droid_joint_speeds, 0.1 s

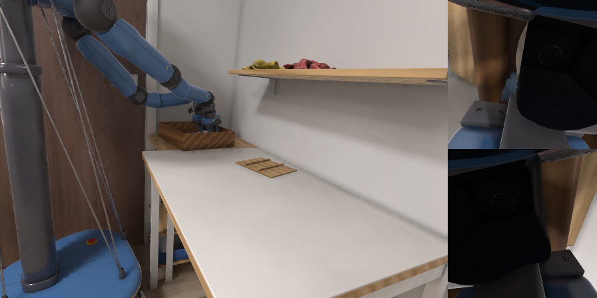R joints -27 58 22 -9 -64 -61, 708 72 29, 29 0 -96, 96 1 29, 26. L joints -3 37 63 -1 -82 -87, 709 187 30, 29 0 -96, -96 0 -29, 26. Torso joints 586. Base. Camera -70 -1105 336, 57 79 -25, 82 -56 8

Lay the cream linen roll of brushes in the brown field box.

[0.00, -0.01, 0.01, 0.00, -0.01, 0.00, 0.72, 0.00, 0.00, 0.00, 0.00, 0.00, 0.00, 0.72, 0.000, 0.000, 0.000, 0.00]
